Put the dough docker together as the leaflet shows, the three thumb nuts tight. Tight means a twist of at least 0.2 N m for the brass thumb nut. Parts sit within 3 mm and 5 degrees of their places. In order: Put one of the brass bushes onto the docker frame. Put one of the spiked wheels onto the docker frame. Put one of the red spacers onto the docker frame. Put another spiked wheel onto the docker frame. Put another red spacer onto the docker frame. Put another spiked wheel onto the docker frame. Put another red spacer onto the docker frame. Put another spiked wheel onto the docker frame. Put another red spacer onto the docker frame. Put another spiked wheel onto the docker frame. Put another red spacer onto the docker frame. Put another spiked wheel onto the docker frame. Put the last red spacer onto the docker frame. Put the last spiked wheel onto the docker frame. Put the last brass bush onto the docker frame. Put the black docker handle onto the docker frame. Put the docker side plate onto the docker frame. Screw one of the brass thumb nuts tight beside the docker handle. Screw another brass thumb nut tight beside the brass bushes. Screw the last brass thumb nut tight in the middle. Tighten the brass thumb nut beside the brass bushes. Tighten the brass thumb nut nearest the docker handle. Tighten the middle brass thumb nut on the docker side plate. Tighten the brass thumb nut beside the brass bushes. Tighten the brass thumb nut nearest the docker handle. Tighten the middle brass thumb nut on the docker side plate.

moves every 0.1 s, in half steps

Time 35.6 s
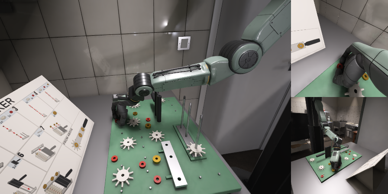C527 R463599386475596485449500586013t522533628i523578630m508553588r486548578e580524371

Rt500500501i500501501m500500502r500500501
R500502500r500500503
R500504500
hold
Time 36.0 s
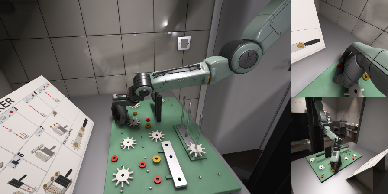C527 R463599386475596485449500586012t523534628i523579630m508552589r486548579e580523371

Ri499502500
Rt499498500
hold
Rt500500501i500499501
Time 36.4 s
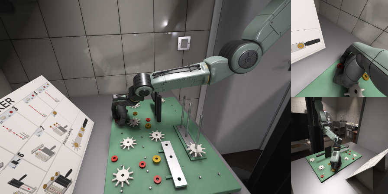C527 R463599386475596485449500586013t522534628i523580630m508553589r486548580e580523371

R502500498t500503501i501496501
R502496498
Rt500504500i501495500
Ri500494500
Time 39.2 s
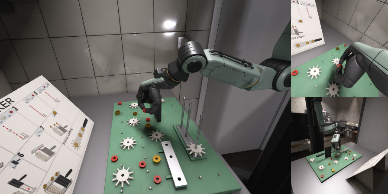C527 R501570364475596485446499584006t522538629i524572631m508554578r486551569e615539367

R584456451
R584456451498498498500
R584454451498496498500
R584454451500496498500
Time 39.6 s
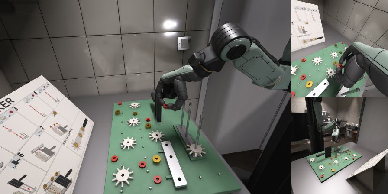C527 R519560353475596484445499583006t522538629i524572631m508554578r486551569e626541367

R584456451500496498500
R584460451
R578470454498498498500
R568484460
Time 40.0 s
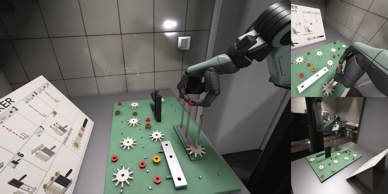C527 R537552343475595484443499582006t522538629i524572631m508554578r486551569e634542369

R548498470500498498500
R526512482
R512516494
R504512498
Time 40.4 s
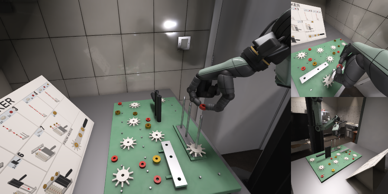C527 R542554340476596484443500582006t522538629i524572631m508554578r486551569e638542371

R502506498
hold
hold
R498500500
R496502496496500496500
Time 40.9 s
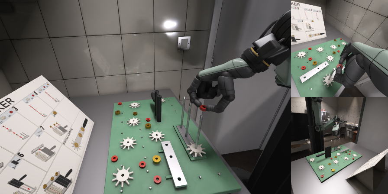C527 R543555340476596483443500582006t522538629i524572631m508554578r486551569e638542371

R494504490492500490500
R492504488492500488500
R490506488492500488500
R492506490492500490500
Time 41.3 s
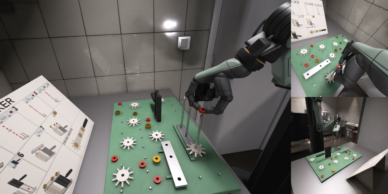C527 R542556337483596479443508582006t522538629i524572631m508554578r486551569e634542368

R496504492494500492500
R498504496
R500508500
R500510500
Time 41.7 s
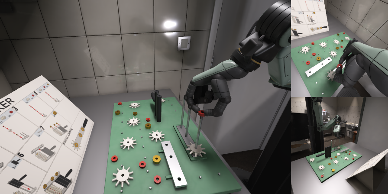C527 R541557336487596475444514581006t522538629i524572631m508554578r486551569e632542367

R500510500
R500508500
hold
hold
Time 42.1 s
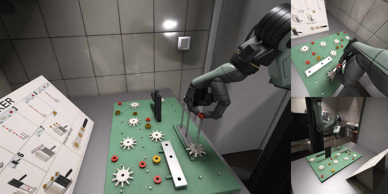C527 R541559336487596475444514582006t522538629i524572631m508554578r486551569e633542368

hold
R500516500
R502530500
R502522500
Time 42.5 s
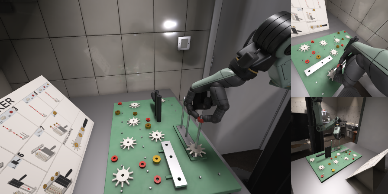C527 R541563336487596475444513581006t522538629i524572631m508554578r486551569e634542369

R500508500t501504499i500496498
hold
hold
R500530500
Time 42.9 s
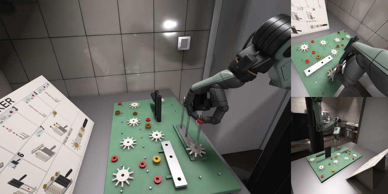C527 R541564336487596475444513582006t523538629i524572631m508554578r486551569e635542369

R500560500
R500582500
R502588500
R502582500
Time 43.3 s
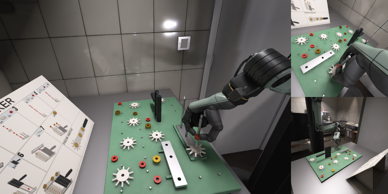C527 R541582336488596475444514582006t523538629i524572631m508554578r486551569e639542372

R502568500
R500550500
R500534500
R500518500
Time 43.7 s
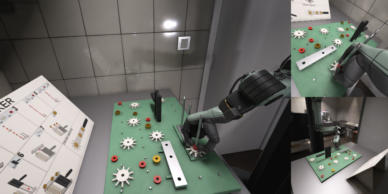C527 R541591336487596475444514582006t523538629i524572631m508554578r486551569e641542373

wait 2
Rt500502499i500498499
R500500500t499500500i500499500
R500498500t500499500i500501500
R500494500
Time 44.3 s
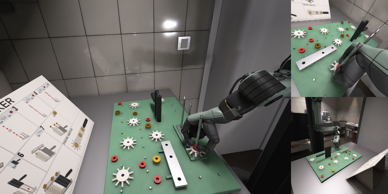C527 R541592336487596475444513582006t523537629i524572631m508554578r486551569e641542373

R500474500t500498500i500502500
R500450500t500497500i499505500m500499503r500499503
R500424500t500494500i499508500m500499506r500498506
R500406500t500492500i499510500m500499508r500498507
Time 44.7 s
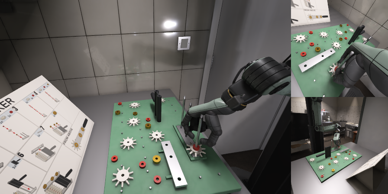C527 R541584336487596475444513582010t523535629i524576631m508553580r486550571e640542373

R500398498t499490500i499510500m500500507r500499506
R500398500i499507500m500500505r500499504
R498404502t499497500
R496416510
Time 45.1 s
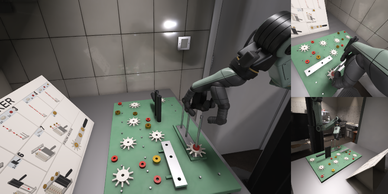C527 R541560336487596475444513581026t522524629i522587631m508552589r487548579e634542368

R492438530r500500501
R486458556
R482478582
R479494596m500500501
